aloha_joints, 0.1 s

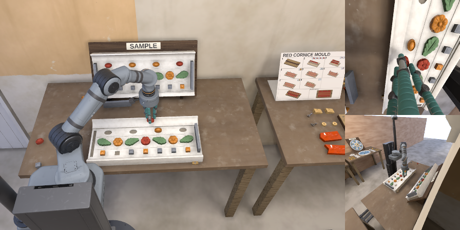R joints -14 65 49 77 -18 65 -30, 493 -310 111, -1 0 -100, -62 -78 0, 31. Torso joints 821. Base. Camera -503 -326 1314, 64 -7 -76, -9 -100 2
[-0.247, 1.137, 0.848, 1.338, -0.312, 1.126, -0.523, 0.24, 0.821, 0.000, 0.000, 0.000]

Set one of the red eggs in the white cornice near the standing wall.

[-0.090, 1.048, 0.898, 1.235, -0.321, 1.183, -0.639, 0.17, 0.821, 0.000, 0.000, 0.000]
